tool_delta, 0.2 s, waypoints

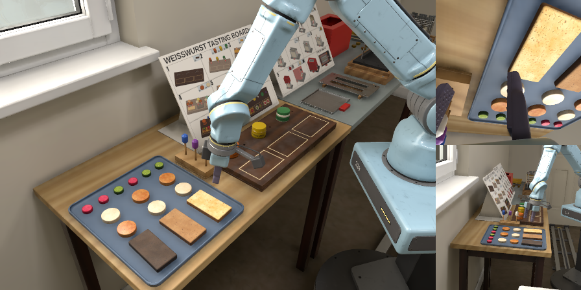R -2 577 685, -13 99 1, -12 -1 -99, 63. Camera 647, 0 57 82, 100 0 0

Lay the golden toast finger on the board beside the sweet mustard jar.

R480558523504513556500
